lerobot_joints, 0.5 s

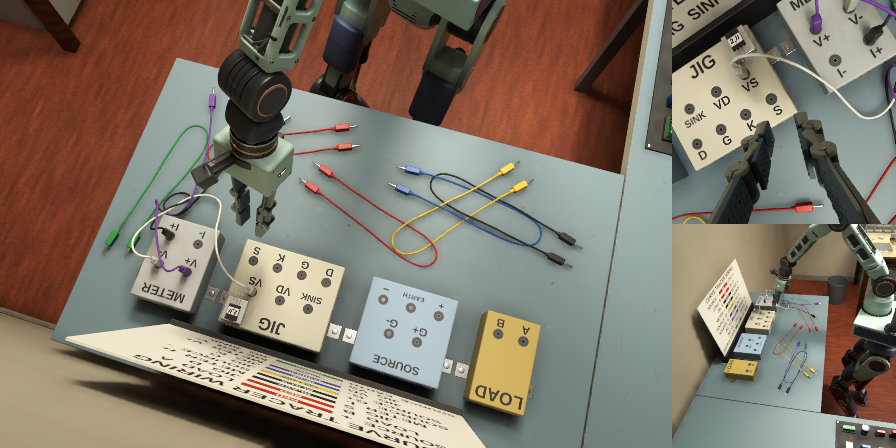R joints -18 34 -14 107 24 22 -16, 595 68 936, 32 5 -94, 5 -100 -4, 26. Torso joints 389. Base. Camera 729 342 1772, -23 -18 -95, -58 81 -1
{"j1.pos": -17.7, "j2.pos": 34.0, "j3.pos": -14.4, "j4.pos": 106.8, "j5.pos": 23.5, "j6.pos": 22.4, "j7.pos": -15.7, "grip.pos": 19, "t1.pos": 388.7, "forward.pos": 0.0, "left.pos": 0.0, "turn_left.pos": 0.0}

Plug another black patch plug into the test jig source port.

{"j1.pos": -14.0, "j2.pos": 40.9, "j3.pos": -20.0, "j4.pos": 91.8, "j5.pos": 20.1, "j6.pos": 53.1, "j7.pos": -11.9, "grip.pos": 19, "t1.pos": 389.0, "forward.pos": 0.0, "left.pos": 0.0, "turn_left.pos": 0.0}
